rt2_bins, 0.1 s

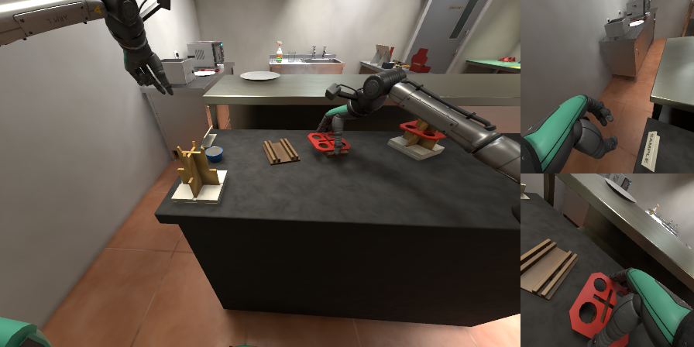R 665 -130 1045, -4 10 -99, 96 28 -1, 96, tips 15 -19 120, 21 109 123, 4 102 125, -12 105 121, -28 100 105. L 659 375 1195, 23 -21 -95, -61 -79 2, 26, tips 15 -26 124, 24 -67 126, 6 -68 125, -10 -40 66, -22 -39 59. Base. Head 8 34. Camera 132 12 1333, 76 12 -64, 14 -99 -1

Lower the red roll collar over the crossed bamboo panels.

0 119 143 135 128 128 124 5 128 128 128 128 128 128 128 128 128 128 128 128 128 128 128 128 128 128 128 128 128 186 128 128 128 128 128 128 128 128 128 128 128 128 128 128 128 128 128 128 128 128
